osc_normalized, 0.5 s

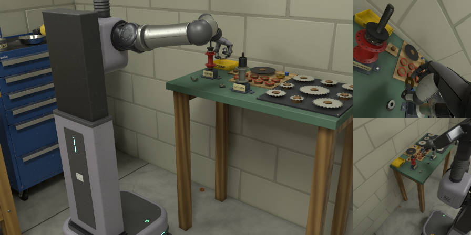R 460 -313 974, 0 0 -100, 90 -43 0, 11, tips 15 22 91, 15 54 92, 5 38 53, -8 36 47. Base. Camera -960 -1235 1390, 70 60 -38, 64 -77 -3

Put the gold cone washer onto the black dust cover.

[0.153, 0.293, 0.465, -0.001, 0.003, 0.479, 1.00, 0.000, 0.000, 0.000, 0.000, 0.000, 0.000, 0.000, 0.000, 0.000, 0.000, 0.000, 0.000, 0.000, 0.000, 0.000]
